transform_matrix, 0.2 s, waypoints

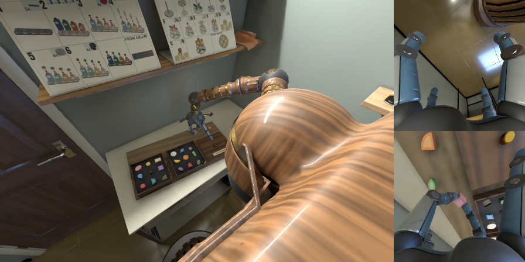R 584 -574 89, 0 0 -100, -11 99 0, 23, tips 0 -20 179, 141 0 162, 0 23 179, -142 0 161. L 89 612 264, 0 0 -100, 0 -100 0, 195, tips 0 110 179, 110 0 179, 0 -110 179, -110 0 179. Base. Head -47 47. Camera 90 -59 854, 46 -50 -73, -73 -68 0
right matrix: -0.994 -0.107 0.001 0.584 -0.107 0.994 -0.001 -0.574 -0.001 -0.001 -1.000 0.089; gripper: 0.023; thumb: 0.000 -0.020 0.179; index: 0.141 0.000 0.162; middle: 0.000 0.023 0.179; ring: -0.142 0.000 0.161
left matrix: 1.000 0.000 -0.002 0.089 0.000 -1.000 0.000 0.612 -0.002 0.000 -1.000 0.264; gripper: 0.195; thumb: 0.000 0.110 0.179; index: 0.110 0.000 0.179; middle: 0.000 -0.110 0.179; ring: -0.110 0.000 0.179
base: 0.000 0.000 0.000
head: -0.819 0.821

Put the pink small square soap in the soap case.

right matrix: -0.995 -0.099 0.000 0.564 -0.099 0.995 0.000 -0.530 0.000 0.000 -1.000 0.092; gripper: 0.020; thumb: 0.000 -0.018 0.179; index: 0.144 0.000 0.159; middle: 0.000 0.021 0.179; ring: -0.141 0.000 0.162
left matrix: 1.000 0.000 -0.003 0.089 0.000 -1.000 -0.001 0.612 -0.003 0.001 -1.000 0.265
head: -0.818 0.821
